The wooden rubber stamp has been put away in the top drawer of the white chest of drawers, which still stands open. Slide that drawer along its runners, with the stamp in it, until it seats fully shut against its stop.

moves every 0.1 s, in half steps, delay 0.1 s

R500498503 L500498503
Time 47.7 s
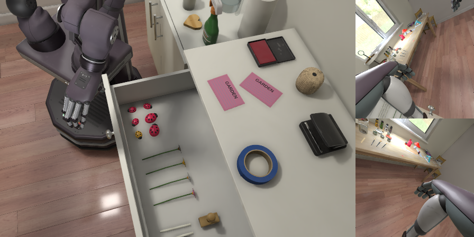C562 R324690363500600500446500416114t515476637i521609641m504609641r487610636l472611618e313641474 L442686357500600500554500584114t515524637i521391641m504391641r487390636l472389618e467643467

L499502499500498497500
L497508492501492490500
L494518480501486482500
L492526472504480473500
L490536459504476467500
L490544450506472466500
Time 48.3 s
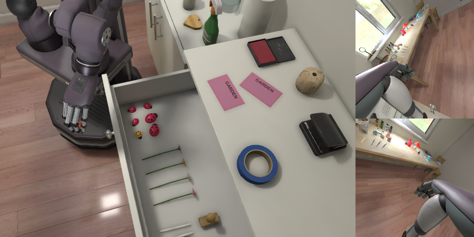C562 R324690363500600500446500416114t515476637i521609641m504609641r487610636l472611618e313641474 L441689354509600502548494588114t515524637i521391641m504391641r487390636l472389618e463641465

L489550443504472465500
L490554442506472463500
L492554441506474463500
L493554439504474465500
L493554439504474465500
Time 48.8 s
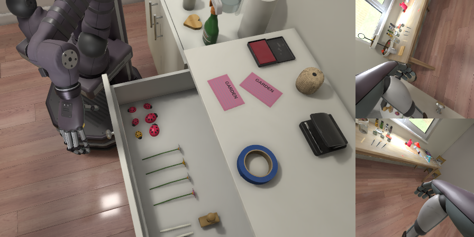C562 R324690363500600500446500416114t515476637i521609641m504609641r487610636l472611618e313641474 L441699342533594511526480595114t515524637i521391641m504391641r487390636l472389618e452635450

L494556441504474465500
L497556441504474465500
L500556441503472463500
L501556439503472463500
L506558441506472463500
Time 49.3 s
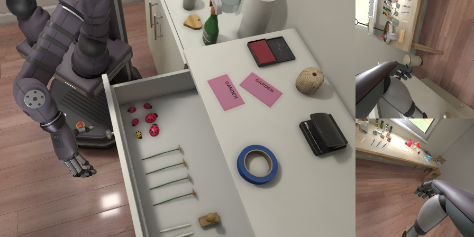C562 R324690363500600500446500416114t515476637i521609641m504609641r487610636l472611618e313641474 L441711330553582523500472596114t515524637i521391641m504391641r487390636l472389618e448636426

L510558442506474463500
L518558445506474463500
L526552455504476467500
L533542468504478470500
L535528482503482475500
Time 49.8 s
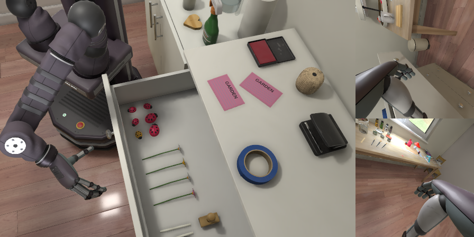C562 R324690363500600500446500416114t515476637i521609641m504609641r487610636l472611618e313641474 L444722318566565539473472592114t515524637i521391641m504391640r487390636l472389618e444647399

L533514493503488480500
L523504500501492487500
L513500504
hold
hold
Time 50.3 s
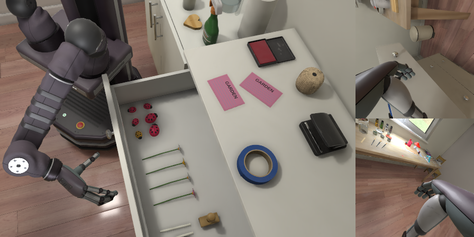C562 R324690363500600500446500416114t515476637i521609641m504609641r487610636l472611618e313641474 L451726316569555547461475588114t515524637i521391641m504391640r487390636l472389618e442652392

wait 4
L499496504
hold
hold
hold
L503496503
L511496506
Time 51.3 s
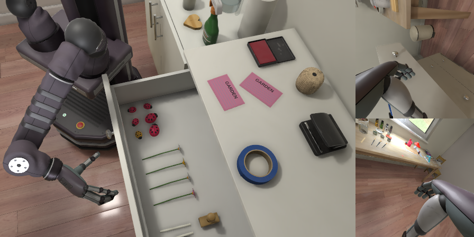C562 R324690363500600500446500416114t515476637i521609641m504609641r487610636l472611618e313641474 L451726316570555547461475588114t515524637i521391641m504391640r487390636l472389618e442652392

L523498509
L533498513
L540498514
L544498516
L548498517
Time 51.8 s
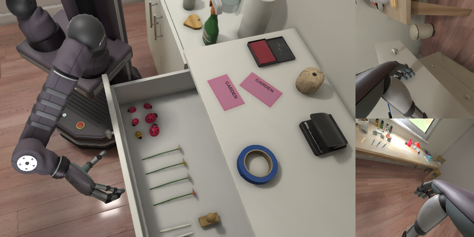C562 R324690363500600500446500416114t515476637i521609641m504609641r487610636l472611618e313641474 L457726318570555547461475588114t515524637i521391641m504391640r487390636l472389618e444650394

L561498521
L582500528
L599500534
R500498503 L610500537r498499501
L615500538r498499501
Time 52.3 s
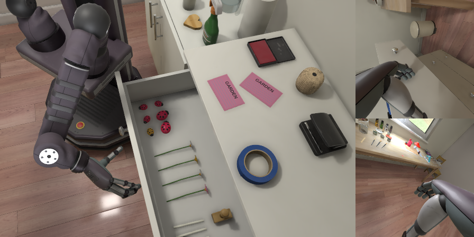C562 R324690363500600500446500416114t515476637i521609641m504609641r487610636l472611618e313641474 L471726322570555545462475589114t515524637i521391641m504391640r489390636l472389618e448647401

L617500538r497499501
L617500538
L617498538r498500500
L616498540
R501498501 L616498540
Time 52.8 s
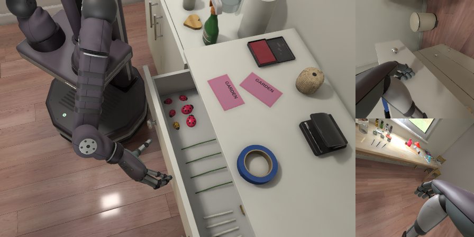C562 R324690363500600500446500416114t515476637i521609641m504609641r487610636l472611618e313641474 L495726329570555546462475589114t515524637i521391641m504391640r487389636l472389618e452643409

L616498540r499500500
L615498538
L607498537r499501500
L598498533
L582498528
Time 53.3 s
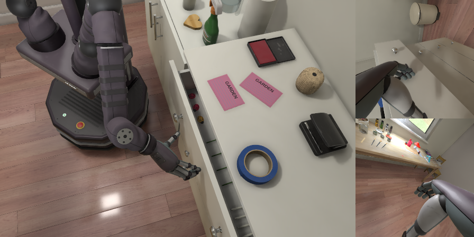C562 R324690363500600500446500416114t515476637i521609641m504609641r487610636l472611618e313641474 L518726336570555546462474589114t515524637i521391641m504391640r487389636l472389618e455642415

L569498524r500502501
L554498520
L542498517
L531498514r500502500
L524498510
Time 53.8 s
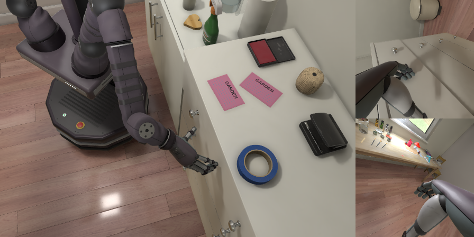C562 R324690363500600500446500416114t515476637i521609641m504609641r487610636l472611618e313641474 L531726340570555546461474588114t515524637i521391641m504391640r487390636l472389618e457642416

L521498507r501500500
L521498507r500499500
L525498511r499497500
R500498503 L527500513
L525500514r496494500
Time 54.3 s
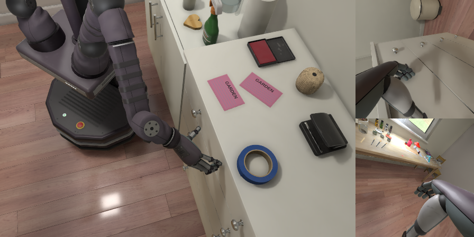C562 R324690363500600500446500416114t515476637i521609641m504609641r487610636l472611618e313641474 L534725340571555545463475590114t515525637i521391641m504391640r491395636l472389618e457642416

Lr496493500
L521502516r495492500
L521502516r495491500
Lr494490500
L520502514
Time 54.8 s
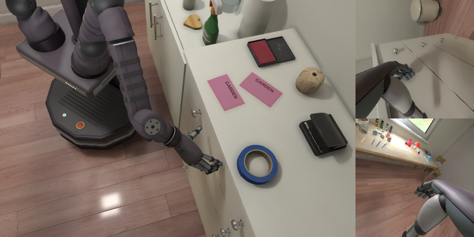C562 R324690363500600500446500416114t515476637i521609641m504609641r487610636l472611618e313641474 L534725340572555543465475590114t515525637i521391641m504390640r492395635l472389618e457642417

L514502511r493489500
L504502507r492488500
L490502501r492487500
L473502496r491486500
L452500486r490490499
